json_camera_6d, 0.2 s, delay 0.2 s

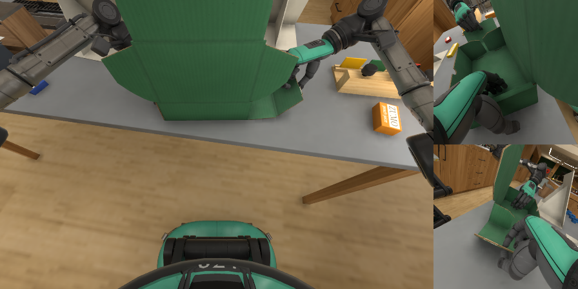R 198 -158 473, -24 68 69, -97 -11 -23, 0, tips 17 33 108, 20 48 107, 7 44 65, -10 40 58, -21 40 53. L -137 -133 492, 0 69 73, -100 4 -4, 73, tips 15 -3 124, 21 -91 125, 4 -91 125, -12 -92 122, -28 -92 108. Base. Head 0 47. Camera 395, 0 -47 -88
{"right": {"position": [0.198, -0.158, 0.473], "rotation": [0.086, 0.726, -0.682, -0.966, -0.105, -0.234], "gripper": 0.000, "thumb": [0.017, 0.033, 0.108], "index": [0.020, 0.048, 0.107], "middle": [0.007, 0.044, 0.065], "ring": [-0.010, 0.040, 0.058], "little": [-0.021, 0.040, 0.053]}, "left": {"position": [-0.137, -0.133, 0.492], "rotation": [0.057, 0.727, -0.684, -0.998, 0.041, -0.040], "gripper": 0.073, "thumb": [0.015, -0.003, 0.124], "index": [0.021, -0.091, 0.125], "middle": [0.004, -0.091, 0.125], "ring": [-0.012, -0.092, 0.122], "little": [-0.028, -0.092, 0.108]}, "base": [0.000, 0.000, 0.000], "head": [0.001, 0.819]}

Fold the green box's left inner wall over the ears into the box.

{"right": {"position": [0.189, -0.167, 0.457], "rotation": [0.065, 0.724, -0.687, -0.984, -0.070, -0.166], "gripper": 0.000, "thumb": [0.019, 0.043, 0.100], "index": [0.023, 0.033, 0.096], "middle": [0.007, 0.045, 0.062], "ring": [-0.010, 0.042, 0.056], "little": [-0.021, 0.041, 0.051]}, "left": {"position": [-0.144, -0.121, 0.506], "rotation": [0.073, 0.697, -0.714, -0.996, 0.011, -0.091], "gripper": 0.073, "thumb": [0.015, -0.002, 0.124], "index": [0.021, -0.091, 0.125], "middle": [0.005, -0.091, 0.125], "ring": [-0.014, -0.075, 0.123], "little": [-0.028, -0.092, 0.108]}, "base": [0.000, 0.000, 0.001], "head": [0.003, 0.818]}
